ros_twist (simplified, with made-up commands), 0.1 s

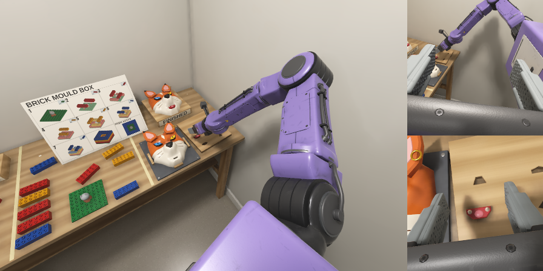R 565 -462 81, 70 -10 -71, -14 -99 0, 70. L 330 258 508, 0 -100 -7, -100 0 -1, 94. Base. Head -45 48. Camera 106 -55 699, 48 -47 -74, -70 -71 0

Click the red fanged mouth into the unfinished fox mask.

right_twist: {linear: {x: -0.007, y: 0.006, z: -0.062}, angular: {x: 0.00, y: 0.00, z: 0.00}}
right_gripper: {position: 0.064}
left_twist: {linear: {x: 0.000, y: 0.000, z: 0.000}, angular: {x: 0.00, y: 0.00, z: 0.00}}
left_gripper: {position: 0.094}
cmd_vel: {linear: {x: 0.000, y: 0.000}, angular: {z: 0.00}}
head: {pan: 0.00, tilt: 0.00}
